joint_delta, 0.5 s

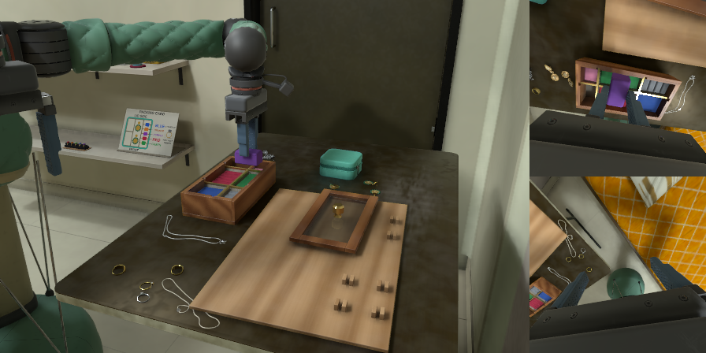R joints 100 33 -86 99 99 -98 67, 772 -67 246, 0 0 -100, 0 -100 0, 110. L joints 88 79 -85 122 91 -93 66, 609 453 115, 0 0 -100, 38 -92 0, 31. Torso joints 492. Camera 1320 -184 441, -66 64 -38, 70 72 -1

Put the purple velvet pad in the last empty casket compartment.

R499499499498500500498500 L472594504564491520488491
